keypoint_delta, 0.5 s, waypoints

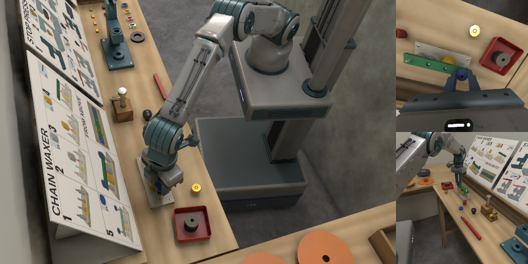R -2 919 510, 0 100 -1, 65 -1 -76, 25. Camera 996, 8 79 60, 99 -10 0

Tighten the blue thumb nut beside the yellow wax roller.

R499500501537500483462500515
